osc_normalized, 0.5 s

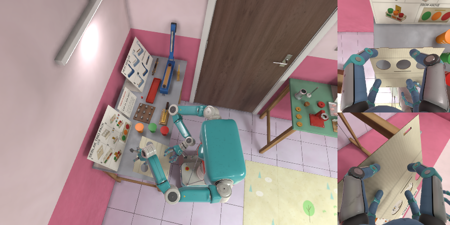R 379 -24 34, 81 42 -41, 46 -2 89, 75, tips 0 -44 123, 44 0 123, 0 45 123, -43 0 123. L 565 26 233, 33 -10 -94, 48 -84 26, 86, tips 0 50 124, 50 0 123, 0 -50 123, -50 0 123. Base. Camera 398 407 1625, -2 -46 -89, -100 3 1

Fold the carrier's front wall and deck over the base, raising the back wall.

[-0.019, 0.003, -0.004, -0.033, -0.181, -0.010, -0.24, 0.000, 0.000, 0.000, 0.000, 0.000, 0.000, 0.000, 0.000, 0.000, -0.010, 0.000, 0.003, 0.013, -0.032, -0.001, 0.010, 0.012, 0.019, -0.38, 0.000, 0.000, 0.000, 0.000, 0.000, 0.000, 0.000, 0.000, 0.000, 0.000, 0.000, 0.000, 0.000, 0.000, 0.000]
